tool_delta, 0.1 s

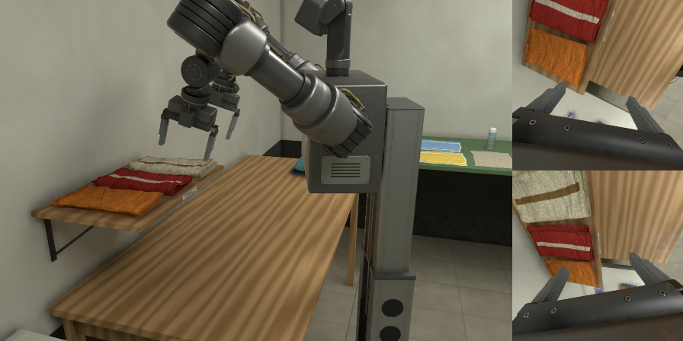R -143 282 1291, -33 94 -8, 93 31 -18, 110. L -185 282 1073, -28 94 19, 94 31 -17, 110. Base. Camera 765, -1 31 95, 100 2 0

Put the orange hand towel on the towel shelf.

done
